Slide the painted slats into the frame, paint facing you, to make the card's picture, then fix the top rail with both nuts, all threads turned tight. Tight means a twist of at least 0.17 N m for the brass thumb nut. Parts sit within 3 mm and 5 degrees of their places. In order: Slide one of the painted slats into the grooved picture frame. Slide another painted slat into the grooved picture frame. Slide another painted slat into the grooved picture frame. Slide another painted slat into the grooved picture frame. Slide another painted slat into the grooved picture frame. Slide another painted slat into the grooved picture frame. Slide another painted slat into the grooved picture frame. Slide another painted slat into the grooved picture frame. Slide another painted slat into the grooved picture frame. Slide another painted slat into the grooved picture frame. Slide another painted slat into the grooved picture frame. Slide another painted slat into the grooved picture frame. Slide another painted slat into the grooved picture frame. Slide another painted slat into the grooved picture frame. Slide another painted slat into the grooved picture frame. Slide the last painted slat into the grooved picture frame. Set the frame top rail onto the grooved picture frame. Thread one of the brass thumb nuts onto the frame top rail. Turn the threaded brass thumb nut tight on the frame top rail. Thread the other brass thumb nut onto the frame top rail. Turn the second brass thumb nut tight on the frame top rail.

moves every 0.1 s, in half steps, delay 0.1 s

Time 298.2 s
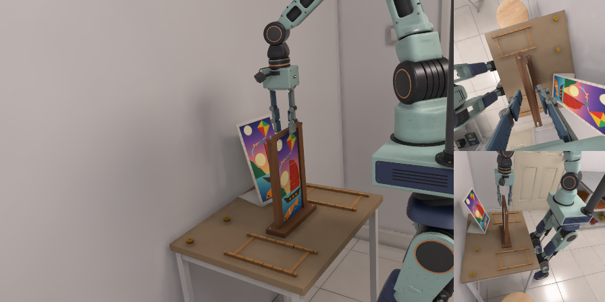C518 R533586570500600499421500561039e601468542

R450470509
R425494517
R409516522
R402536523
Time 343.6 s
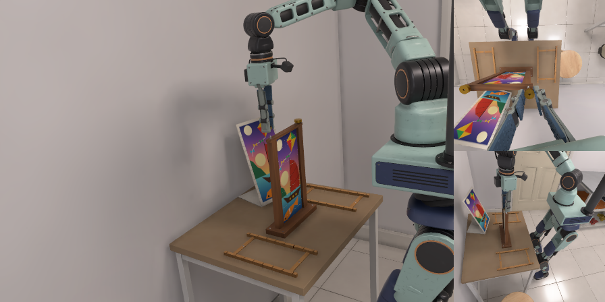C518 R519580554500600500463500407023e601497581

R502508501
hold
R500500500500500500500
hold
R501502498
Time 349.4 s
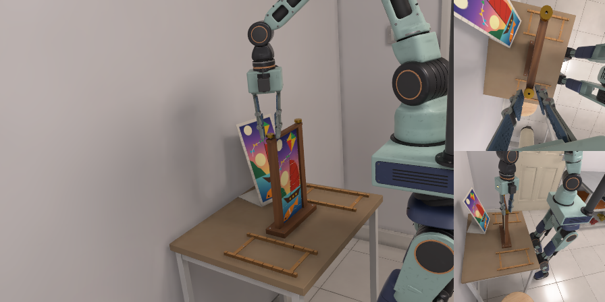C518 R520585554500600500600500501031e592467536

R500502500500392500500e509506525
R500502500500392500500
R500500500500390500500
R500500500500390500500
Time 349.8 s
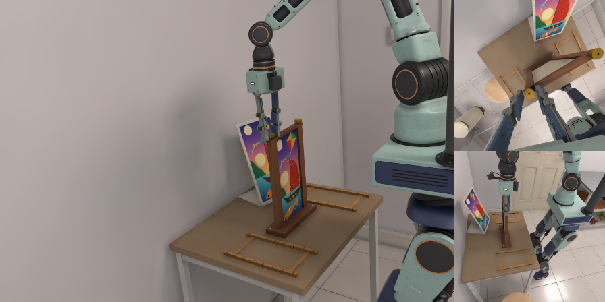C518 R520585554500600500567500574031e594469541

R500500500500392500500e511512535
R500500500501390498500
R499500502501390498500
R498500499500390500500e513520548
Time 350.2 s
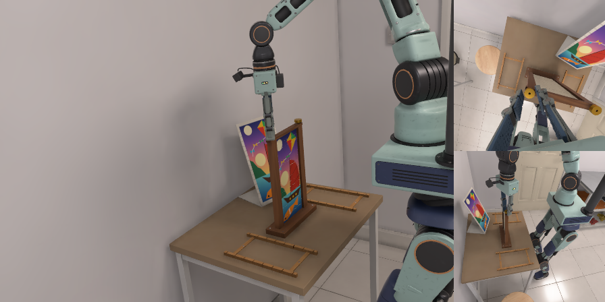C518 R520585554500600500491500600031e596472549

R500500500500392500500
R502502501500392500500
R500502500500390500500
R500500500500388500500e512538558
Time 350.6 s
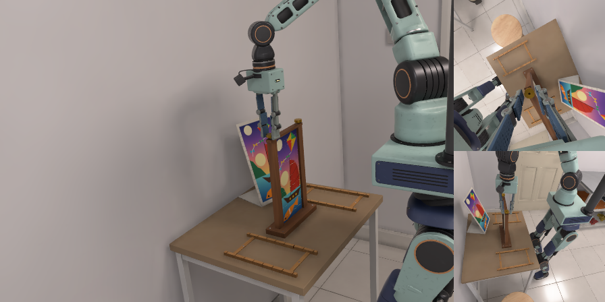C518 R520585554500600500428500570031e598475557

R500500500500390500500
R500500500500390500500
R500502500501392498500
R500502500501392498500e502548551
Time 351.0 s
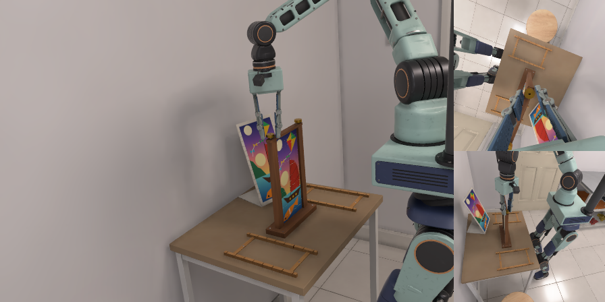C518 R520585554500600500400500494031e601484569

R500500500500392500500
R500500500500392500500
R501500498500390500500
R498502499500416500500
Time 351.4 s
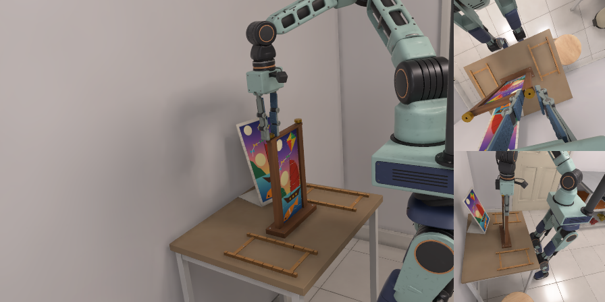C518 R520585554500600500436500423031e602494579

R500502500500458500500e497524519
R500500500
hold
R500500500500502500469
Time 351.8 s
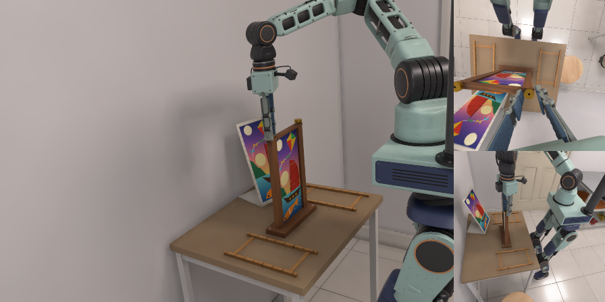C518 R520585554500600500471500404031e601499583

hold
hold
hold
R500500500500524500500
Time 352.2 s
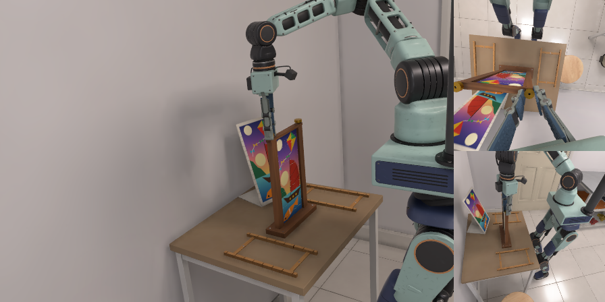C518 R520585554500600500470500405023e601499583

R500500500500568500500
R500500500500600500500
R500500500500608500500
R500500500500610500500e498456456
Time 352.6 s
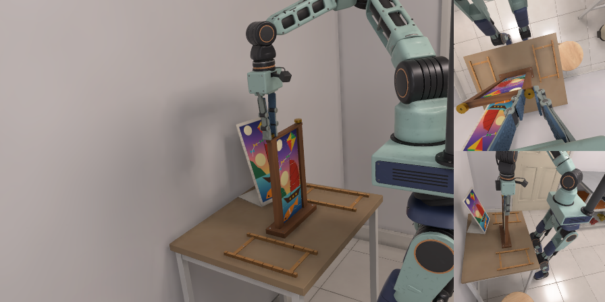C518 R520585554500600500433500426023e601493578

R500500500500610500500
R500500500500608500500
R500500500500610500500
R500500500500610500500
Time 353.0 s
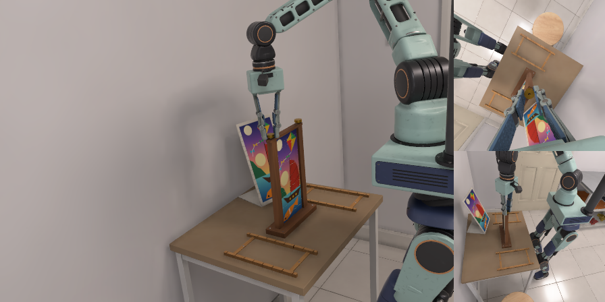C518 R520585554500600500400500499023e601483568

R500500500500608500500e489466449
R501500498500610500500
R500500500500610500500
R500500500501608498500e486478454
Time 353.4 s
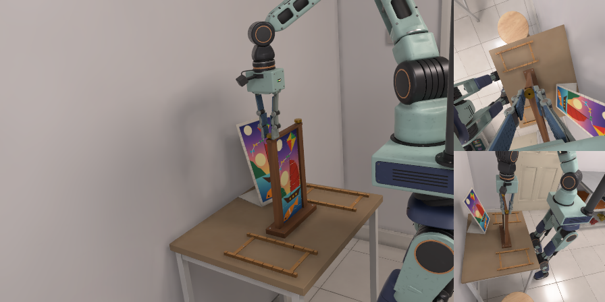C518 R520585554500600500431500573023e598475556

R500500500501610498500
R500500500500610500500
R501500498500610500500
R501500498500610500500e490488468
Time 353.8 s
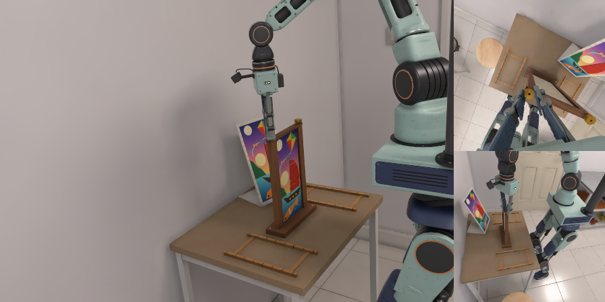C518 R520585554500600500506500600023e595471547

R501500498500610500500
R500500500500610500500
R500500500500610500500
R500500500500610500500
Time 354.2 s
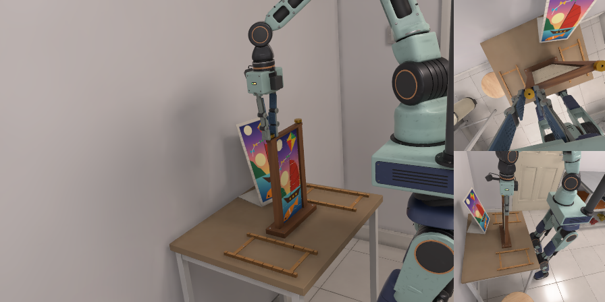C518 R520585554500600500577500563023e593468540

R499500497500610500500e495496484
R499500497500610500500
R499498497500610500500
R498498499500608500500
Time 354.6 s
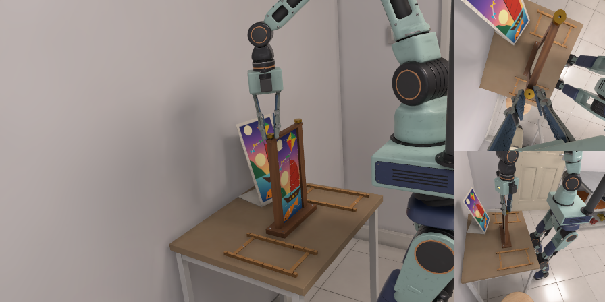C518 R520586554500600500599500486023e591468535

R498498499500610500500
R498498499500610500500
R498498499500608500500
R498498499500586500500
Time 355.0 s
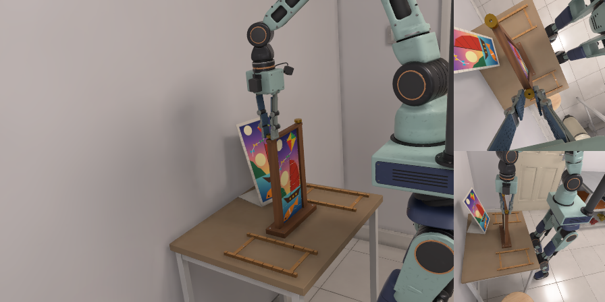C518 R520586554500600500548500412023e590467531

R498498499500542500500
hold
hold
R498498499500498500510
